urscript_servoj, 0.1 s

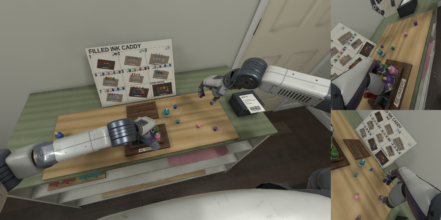R joints 56 74 -67 118 63 -51 24, 502 -286 965, 0 0 -100, 91 42 0, 40, tips 15 19 125, 23 74 125, 6 74 125, -10 40 66, -22 39 59. L joints 52 31 -84 118 27 -67 50, 426 -15 869, 0 0 -100, -77 64 0, 13, tips 16 -27 124, 15 -65 125, 7 -45 62, -10 -43 56, -22 -42 51. Torso joints 745. Base. Camera 122 -16 1448, 59 -13 -80, -22 -98 0
servoj([0.9694, 1.2894, -1.1620, 2.0649, 1.1008, -0.8856, 0.4142]) # right
rq_move(150) # right
set_thumb([0.015, 0.019, 0.125]) # right
set_index([0.023, 0.074, 0.125]) # right
set_middle([0.006, 0.074, 0.125]) # right
set_ring([-0.010, 0.040, 0.066]) # right
set_little([-0.022, 0.039, 0.059]) # right
servoj([0.9019, 0.5328, -1.4619, 2.0603, 0.4687, -1.1756, 0.8726]) # left
rq_move(222) # left
set_thumb([0.016, -0.027, 0.124]) # left
set_index([0.015, -0.065, 0.125]) # left
set_middle([0.007, -0.045, 0.062]) # left
set_ring([-0.010, -0.043, 0.056]) # left
set_little([-0.022, -0.042, 0.051]) # left
set_torso([0.745])
set_base([0.000, 0.000, 0.0000])

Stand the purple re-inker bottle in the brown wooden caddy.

servoj([0.9698, 1.2885, -1.1620, 2.0640, 1.1013, -0.8862, 0.4137]) # right
set_little([-0.022, 0.039, 0.058]) # right
servoj([0.9011, 0.5319, -1.4625, 2.0580, 0.4691, -1.1753, 0.8726]) # left
rq_move(255) # left
set_thumb([0.016, -0.028, 0.124]) # left
set_index([0.015, -0.064, 0.125]) # left
